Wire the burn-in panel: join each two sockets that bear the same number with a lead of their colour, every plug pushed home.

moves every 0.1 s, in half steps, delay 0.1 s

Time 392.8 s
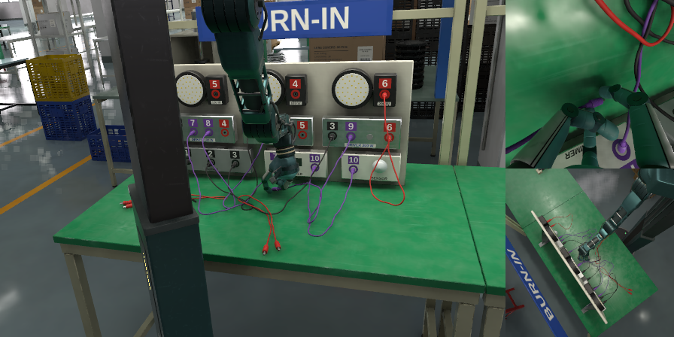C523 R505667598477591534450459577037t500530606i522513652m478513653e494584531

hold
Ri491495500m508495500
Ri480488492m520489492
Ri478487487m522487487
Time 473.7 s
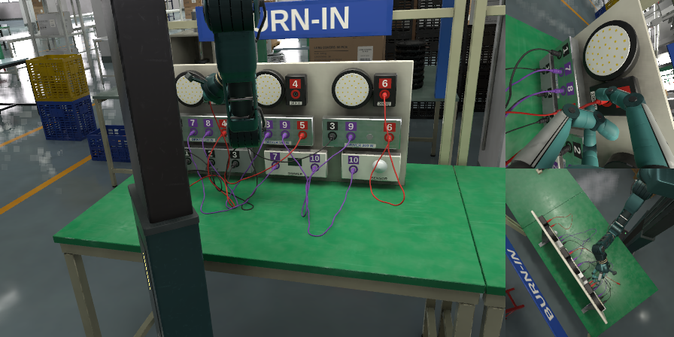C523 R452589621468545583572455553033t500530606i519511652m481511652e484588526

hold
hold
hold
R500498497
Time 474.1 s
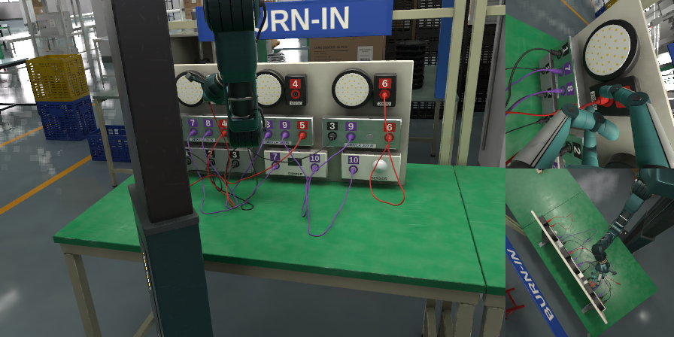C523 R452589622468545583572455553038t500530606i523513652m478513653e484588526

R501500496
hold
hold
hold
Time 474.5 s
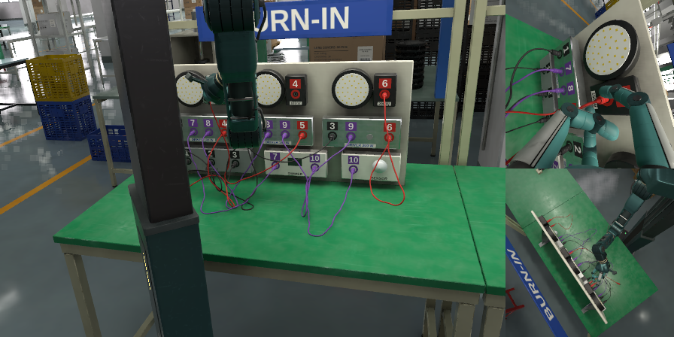C523 R452589621468545583572455553038t500530606i523513652m478513653e484588526

hold
Ri491495500m509495500
Ri481489493m520488491
Ri478488489m522487488
Ri479488487m521488486
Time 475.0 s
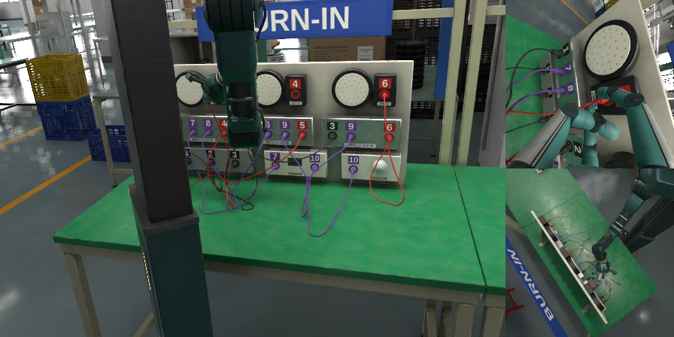C523 R453589621468545583572455553026t500530606i515509652m486508651e484588526

Ri484491489
hold
hold
hold
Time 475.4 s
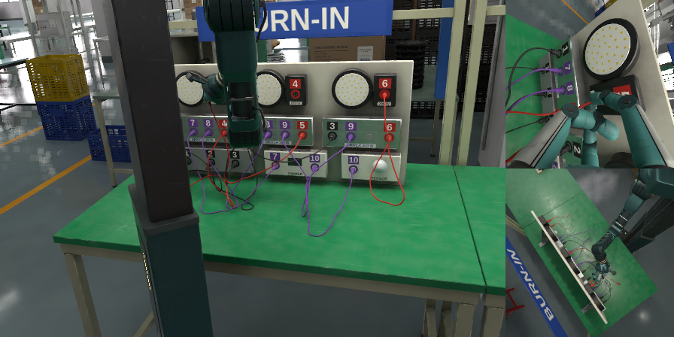C523 R453589622468545583572455552013t500530606i507504647m494503647e484588526

hold
hold
R498498499
R499500504
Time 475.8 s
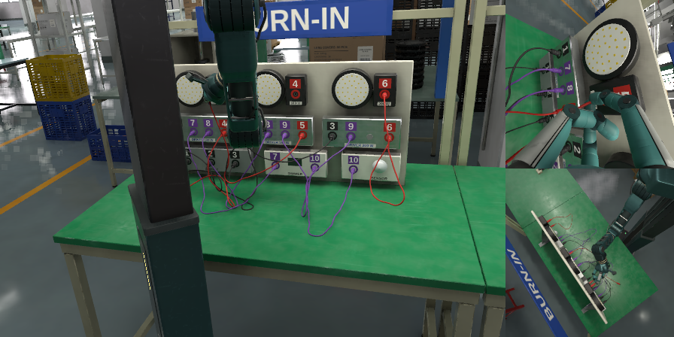C523 R453589622468545583572455552013t500530606i507504647m494503647e484588526

R501500511
R505500519i484491488
R507500529i481489484
R511500537m515491490
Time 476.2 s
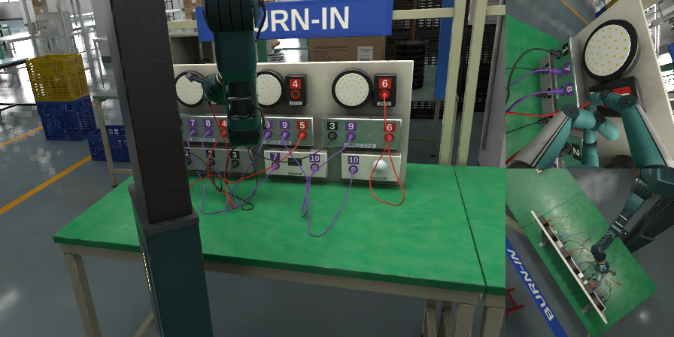C523 R452589623467546583572455553012t500530606i506503646m495503646e484587527

R513502544m518489486
R515502548
R515502548502504501500
R515500548
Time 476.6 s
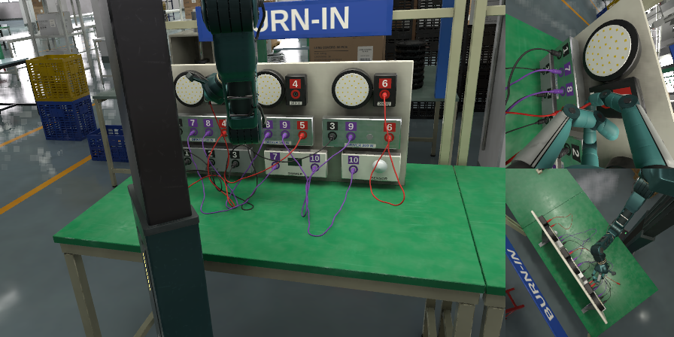C523 R452589623466546582571455554012t500530606i506503644m495503644e484586529

hold
R515500545
R511500532
R507500516
R502500504
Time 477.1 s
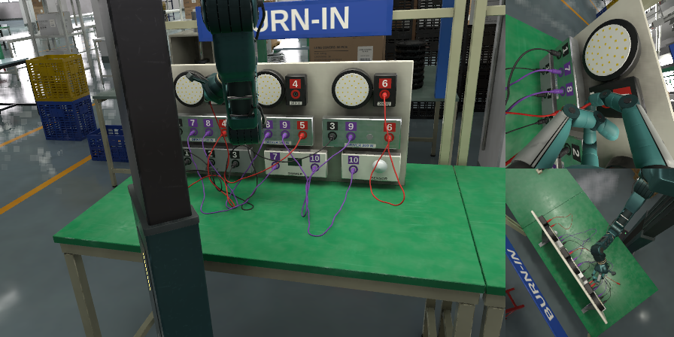C523 R453589623467546583572455553012t500530606i506503644m495503645e484587528

R501498496
R501498493
hold
hold
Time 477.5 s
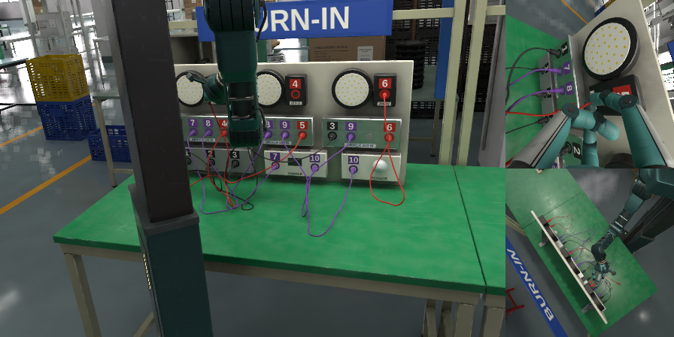C523 R453589622468545583572455552012t500530606i506503646m495503645e484588526

hold
Ri501501504m498501505
Ri516509507m483510507
hold
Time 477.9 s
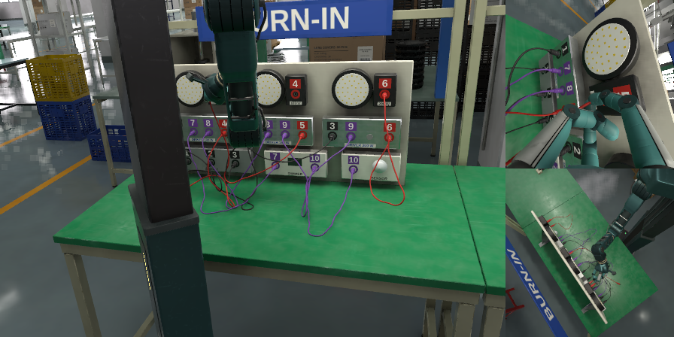C523 R453589622468545583572455552013t500530606i506504647m494503647e484588526

Ri517510504
Ri507504501
Ri502501500
hold
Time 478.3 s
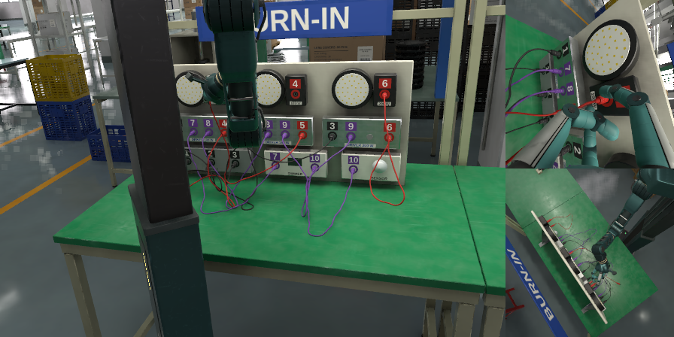C523 R453589622468545583572455552039t500530606i524514653m478513653e484588526

Ri499499500
hold
hold
hold
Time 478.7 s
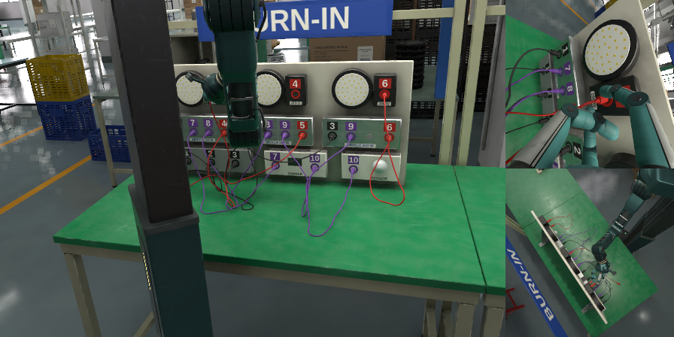C523 R452589622468545583572455552038t500530606i523513653m478513653e484588526

hold
R509488479
R516476454
R513472426
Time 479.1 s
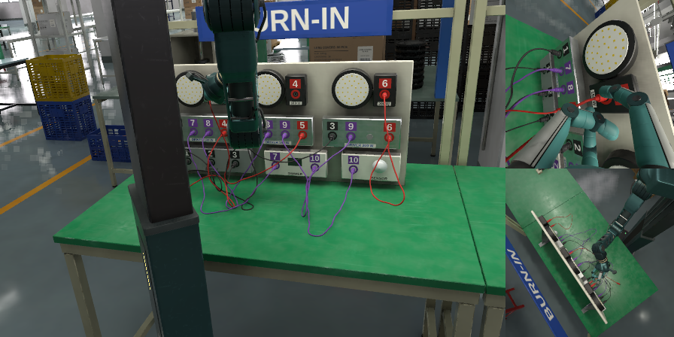C523 R454587618468545583572455552038t500530606i523513653m478513653e485589524

R501480409501496498500
R479506411501482493500
R458534425502466488500
R443556444505454484500
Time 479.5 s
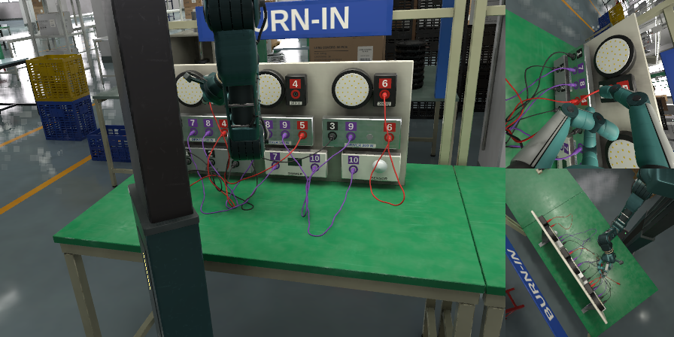C523 R452586601462546581566452558038t500530606i523513653m478513653e484593515

R437568457507448482500
R436572464508444481500
R438574466509444482500
R438574466513444484500
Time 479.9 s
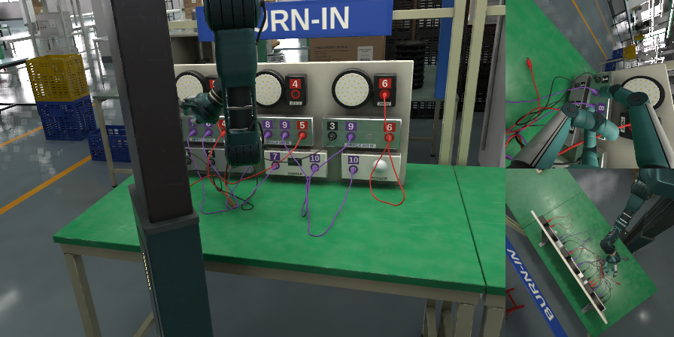C523 R438600592441548565533442574038t500530606i523513653m478513653e483594510

R435574466514444486500
R435572469517444485500
R435572469518446487500
R435572469519446489500
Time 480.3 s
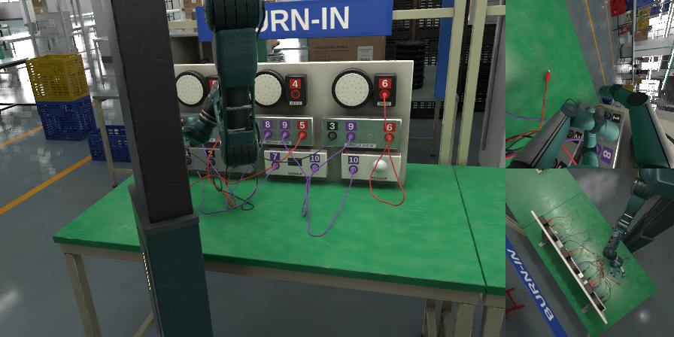C523 R422618583422549539492431571038t500530606i523513653m478513653e479594511

R434572470519446492500
R434572470521446493500
R438570471521446493500
R455566477522446492500
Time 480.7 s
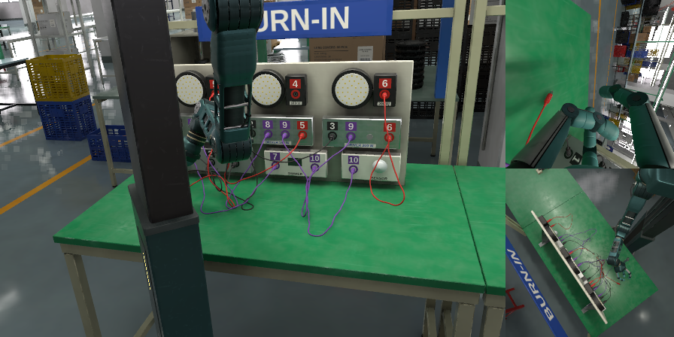C523 R408634576414549513463422551038t500530606i523513653m478513653e474592515

R478558482523448488500
R510546490527450483500
R535534498529452480500
R553522504530458478500
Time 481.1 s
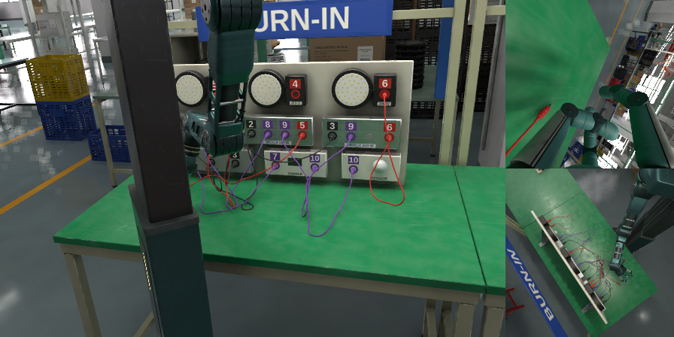C523 R409644573419558492441421518038t500530606i523513653m478513653e470589520

R562516506529462480500
R556510507525470484500
R545506505520478488500
R525504504513488493500
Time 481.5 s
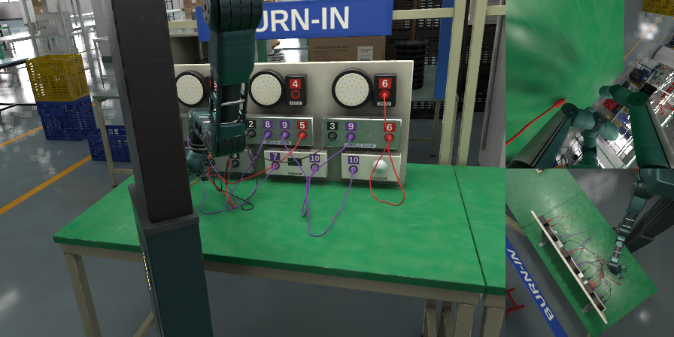C523 R420647574430570486431428489038t500530606i523513653m478513653e472590519

hold
R500500500500500500500
hold
B499500500
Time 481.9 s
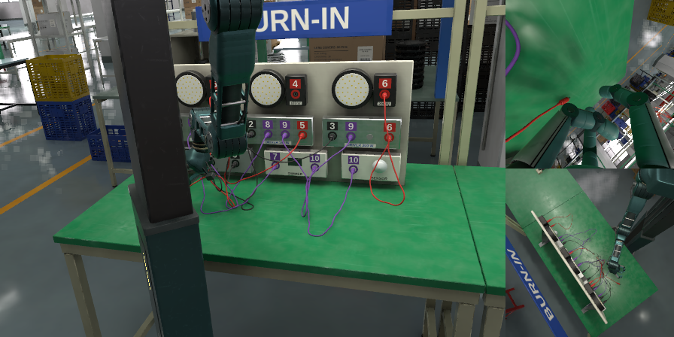C523 R422647574431571486431429486038t500530606i523513653m478513653e473591518

B490500500
B475500500
B461500501
B456500501
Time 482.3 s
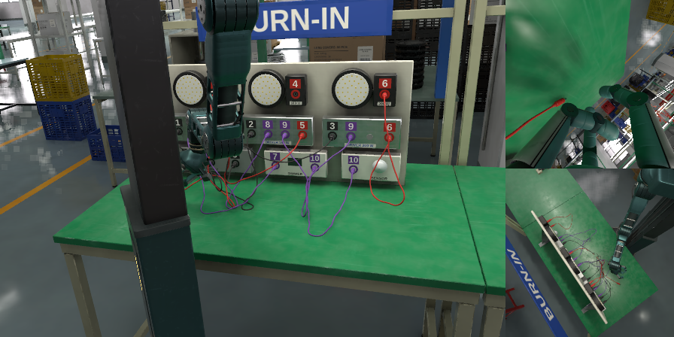C523 R417647573430570486431429487038t500530606i523513653m478513653e468591517

B461500501
B475500501
hold
hold
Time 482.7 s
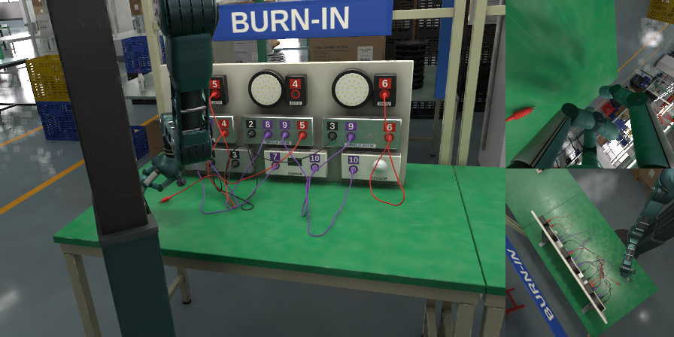C523 R400648566431571486430430486038t500530606i523513653m478513653e454591511

hold
hold
hold
hold
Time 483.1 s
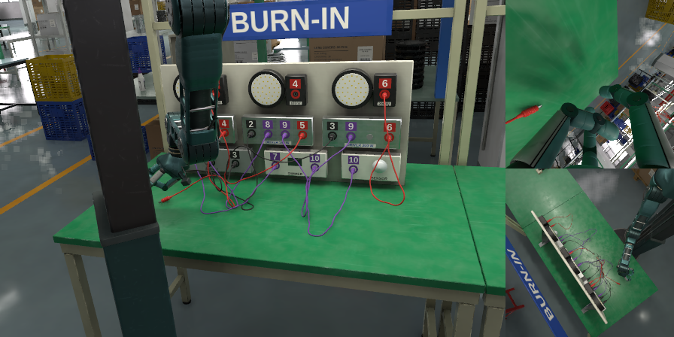C523 R403647567430570486431429486038t500530606i523513653m478513653e454591511

hold
R504500501
hold
hold
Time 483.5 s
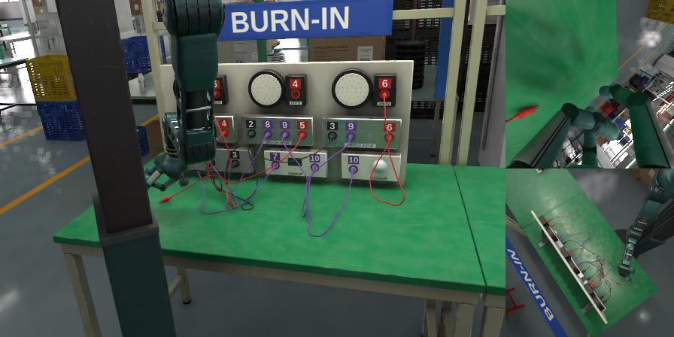C523 R403647567430571486431429486038t500530606i523513653m478513653e454591511

R503482515
R508462535
R515444555
R520436565
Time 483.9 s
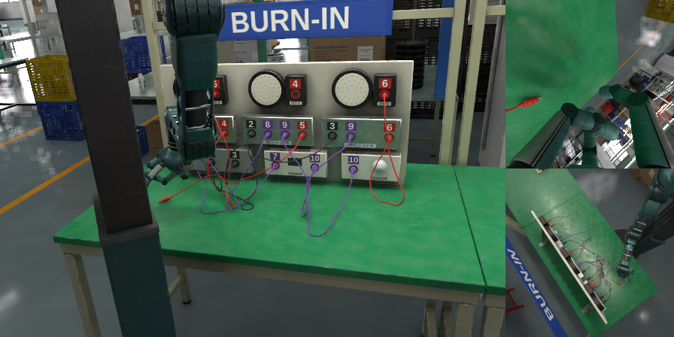C523 R404642571431571486431429486038t500530606i523513653m478513653e454590514

R522430572
R522430569
R518434563
R516440557
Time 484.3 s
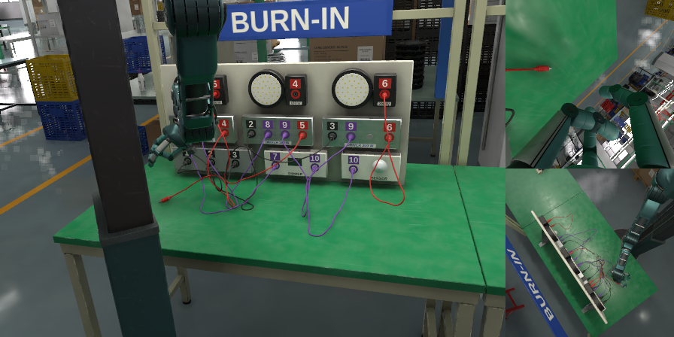C523 R409628586430570486431429487038t500530606i523513653m478513653e453583526

R514450547
R511462537
R507478521
hold
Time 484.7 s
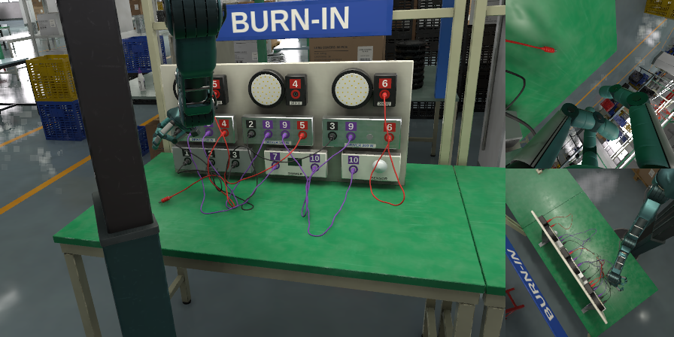C523 R411618596430570486431429486038t500530606i523513653m478513653e453574537

hold
hold
hold
R500502500
